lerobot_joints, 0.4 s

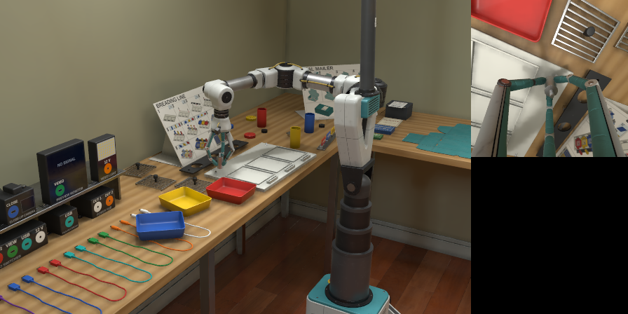R joints 98 4 -96 72 -87 86 -105, 544 137 917, 4 -3 -100, 99 -12 4, 19, tips 0 -14 197, 15 8 198, -15 9 198. Torso joints 317. Base. Camera -685 2013 1794, 49 -80 -35, -85 -53 0
{"j1.pos": 98.4, "j2.pos": 3.8, "j3.pos": -96.2, "j4.pos": 71.8, "j5.pos": -86.6, "j6.pos": 86.4, "j7.pos": -105.1, "grip.pos": 11, "thumb_x.pos": 0.0, "thumb_y.pos": -14.1, "thumb_z.pos": 196.6, "index_x.pos": 14.6, "index_y.pos": 8.3, "index_z.pos": 198.0, "middle_x.pos": -14.8, "middle_y.pos": 8.6, "middle_z.pos": 197.7, "t1.pos": 316.9, "forward.pos": 0.0, "left.pos": 0.0, "turn_left.pos": 0.0}

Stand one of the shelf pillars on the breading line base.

{"j1.pos": 98.1, "j2.pos": 2.3, "j3.pos": -96.2, "j4.pos": 68.3, "j5.pos": -87.4, "j6.pos": 86.0, "j7.pos": -115.5, "grip.pos": 14, "thumb_x.pos": 0.0, "thumb_y.pos": 7.9, "thumb_z.pos": 188.6, "index_x.pos": -21.4, "index_y.pos": -9.7, "index_z.pos": 180.0, "middle_x.pos": 21.0, "middle_y.pos": -9.7, "middle_z.pos": 179.7, "t1.pos": 316.9, "forward.pos": 0.0, "left.pos": -0.2, "turn_left.pos": 0.0}
